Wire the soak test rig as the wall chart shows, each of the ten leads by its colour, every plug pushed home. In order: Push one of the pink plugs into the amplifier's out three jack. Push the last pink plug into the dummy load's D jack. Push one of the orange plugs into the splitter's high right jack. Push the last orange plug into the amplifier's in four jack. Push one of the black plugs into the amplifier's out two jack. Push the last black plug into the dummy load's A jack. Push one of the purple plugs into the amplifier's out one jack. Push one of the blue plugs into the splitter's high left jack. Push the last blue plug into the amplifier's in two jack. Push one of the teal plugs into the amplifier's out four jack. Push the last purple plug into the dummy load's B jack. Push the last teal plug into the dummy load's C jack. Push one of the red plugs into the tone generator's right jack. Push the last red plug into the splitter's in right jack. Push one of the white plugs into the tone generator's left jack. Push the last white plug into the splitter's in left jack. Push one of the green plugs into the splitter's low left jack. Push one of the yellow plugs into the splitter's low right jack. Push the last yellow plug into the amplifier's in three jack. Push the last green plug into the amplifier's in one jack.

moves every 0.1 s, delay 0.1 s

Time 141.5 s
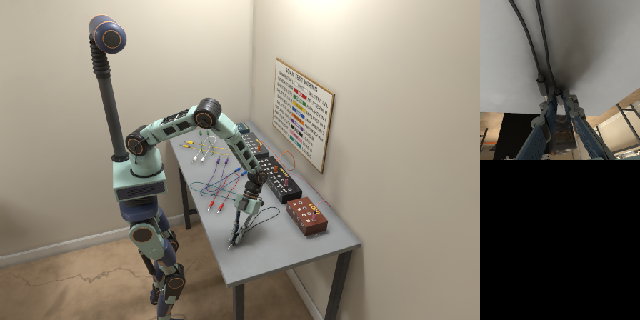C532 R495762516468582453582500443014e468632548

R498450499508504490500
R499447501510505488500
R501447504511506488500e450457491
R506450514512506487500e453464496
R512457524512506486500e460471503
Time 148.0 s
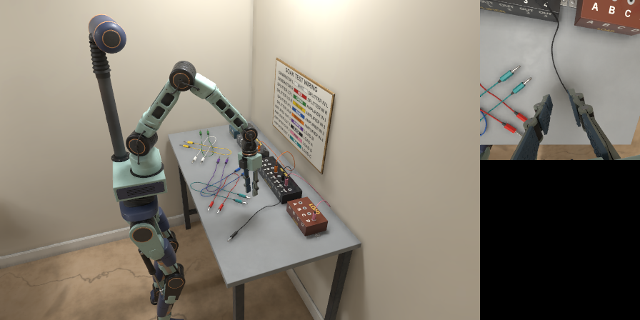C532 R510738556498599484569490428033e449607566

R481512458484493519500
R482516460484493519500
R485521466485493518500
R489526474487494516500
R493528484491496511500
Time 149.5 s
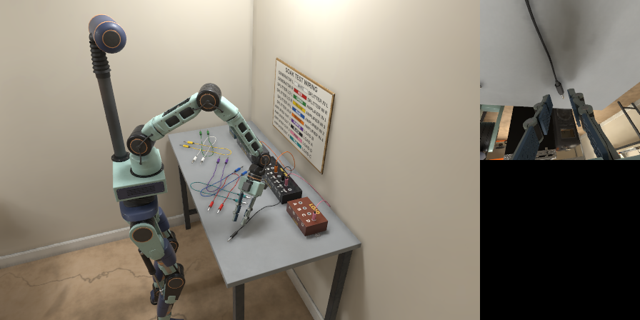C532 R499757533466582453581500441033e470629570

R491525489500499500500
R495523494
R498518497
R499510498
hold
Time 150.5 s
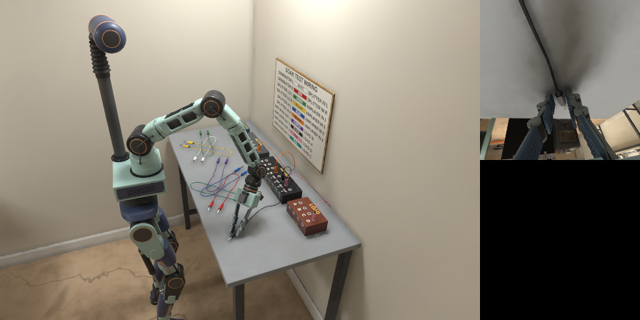C532 R495767528466581453581500442023e474635569

R501504499500500500480
hold
hold
hold
hold
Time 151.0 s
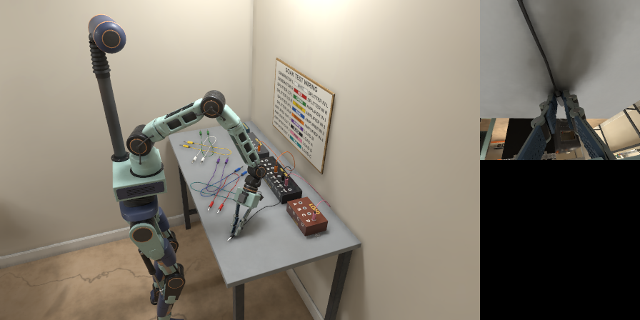C532 R495768528466581453581500442014e474635569

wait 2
R504489501501500499500
R507473502502500498500
R509456504505502494500
R511447506508504490500
R515442507510505487500
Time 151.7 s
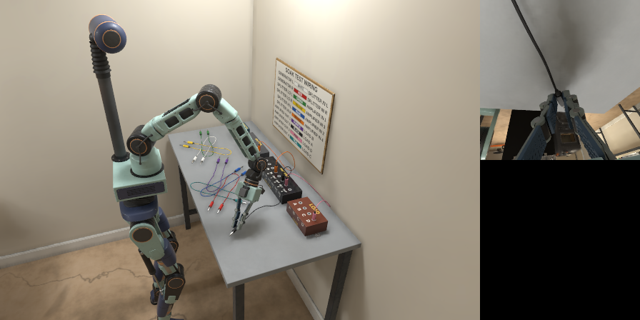C532 R498754530471586458580497440014e464621566

R519440508512506486500
R523441511513507486500
R527443513513507485500
R531445515513506484500
R533445516514506484500
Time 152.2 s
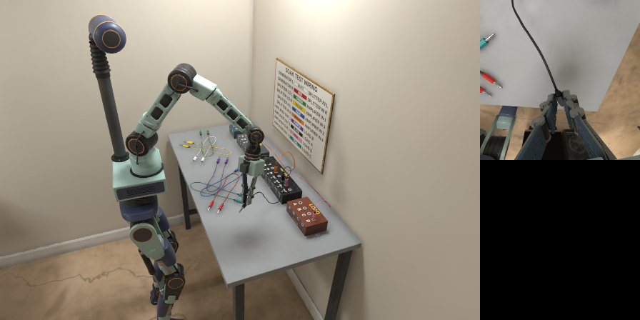C532 R510722535494598480571490430014e441602560

R533447516514506485500
R534448516513506484500
R534448517513506484500
R534447517513507484500
R535448518514507483500
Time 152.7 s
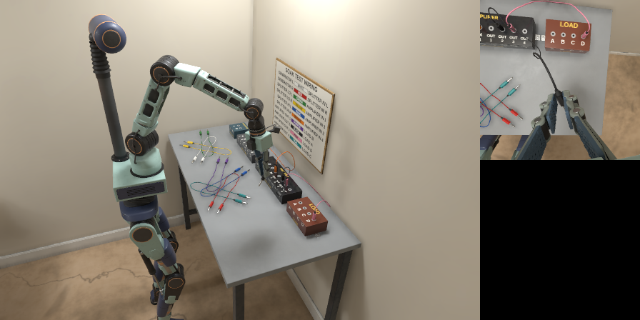C532 R529693544523597503559489420014e430597559

R536450518514506483500
R540454520513506483500
R546461522513506483500
R552474525513506483500
R555487525513506484500
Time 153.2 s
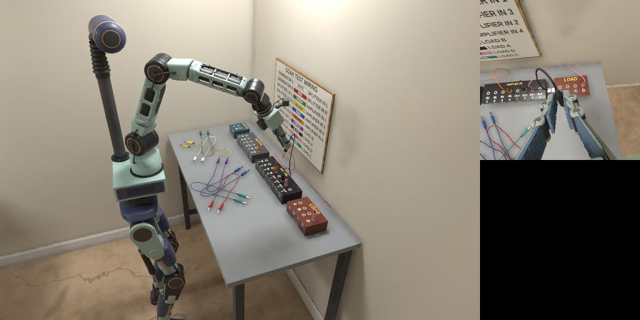C532 R549670554550584519547493412014e429596558

R558499526513507483500
R557511525512506484500
R551524523510505487500
R542537519507504491500
R529550513
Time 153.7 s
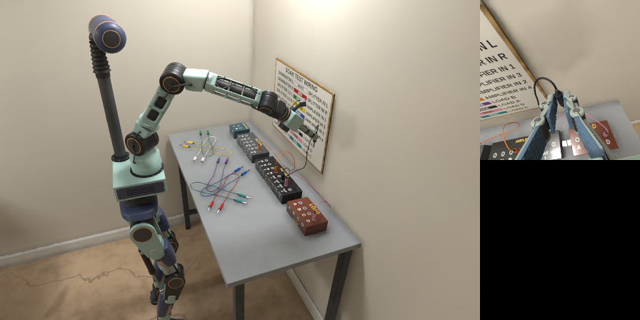C532 R581673567574561529535502406014e446608551

R515559507
R503563502
R493565498
R482563493
R473558490
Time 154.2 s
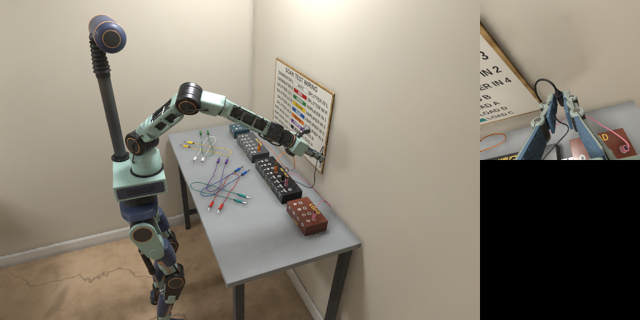C532 R586702570576559529534502406014e455620540

R465549486
R462542485
R471540490
R484540495
R494535499
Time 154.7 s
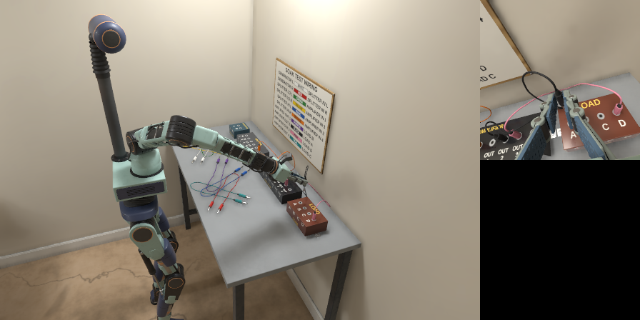C532 R568731563576558529534502406014e449643511

R498526499
R499514500500500500500
hold
hold
hold
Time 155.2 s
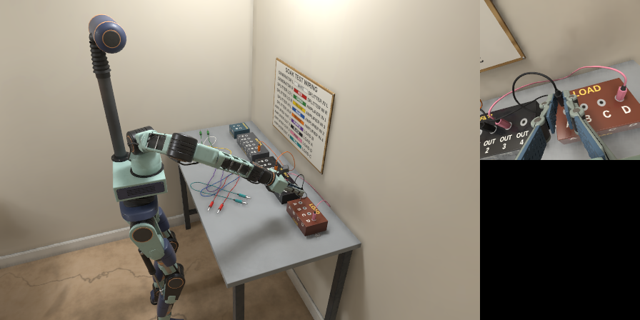C532 R567740563576558529534503406014e450650508

R500503500
R500506501
R500508501
R500509500
R500512499
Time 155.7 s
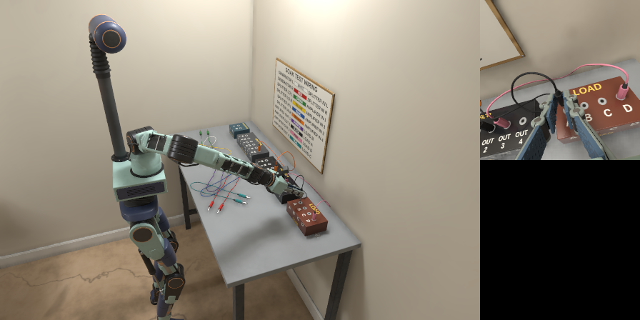C532 R567743563576558529534503406014e451653508

R499515499
R499517500
R499517500501500501500
R499517501
R499520501
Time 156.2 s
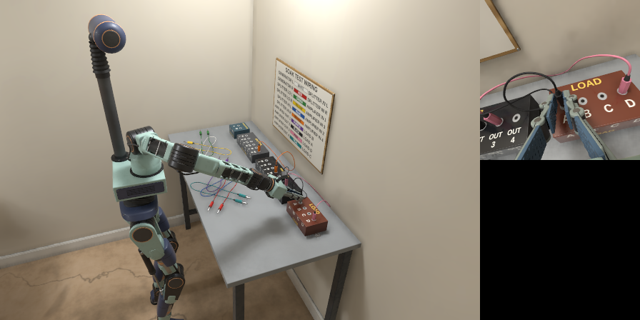C532 R567748563577557529534502406014e451661505

R499518501
R499514501
hold
R499514501
hold
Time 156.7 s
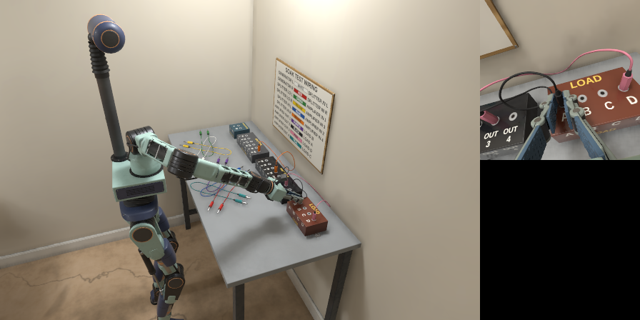C532 R567751563578556529534502406014e451664504

hold
R499508501
R499502501500500504516
R499501501
hold
hold
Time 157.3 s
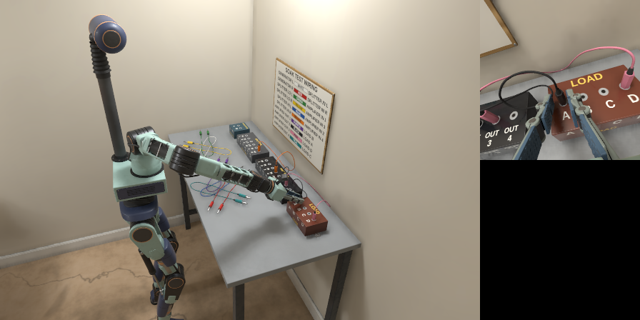C532 R567751563576558529534503406030e452661506

R499498500
R490489496
R478478492
R470471493499505503500
R467471499498510508503
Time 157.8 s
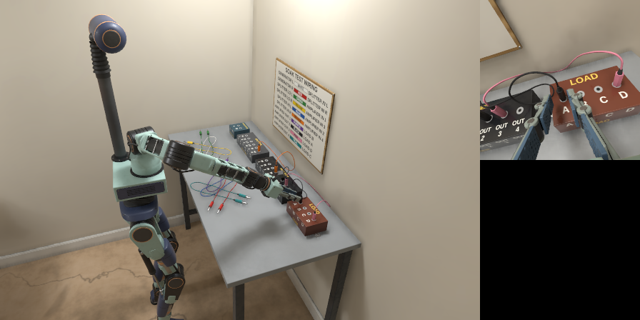C532 R558743560576560527531503405030e445649505

R463474511497516513500e497423546
R460478520497520516500
R462487528497521516500
R468492534498521516500e507450579
R471497538500521516500e508471563
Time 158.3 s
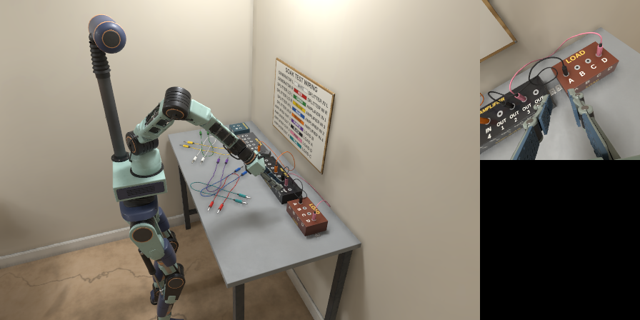C532 R539733572562579500496503400033e446614538

R472501542502521516500e512490543
R470504547504523518500e517503530
R468506551506525519500e522511523
R465506556508526520500
R464506557510527520500
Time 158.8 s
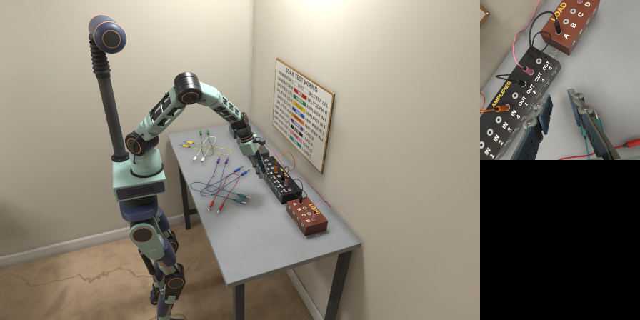C532 R523734597530594487452503412033e455614554

R464506557512528519500
R464507556515529518500e522522505
R463507556517529516500e518520499
R464507554518528514500
R463507555520529512500
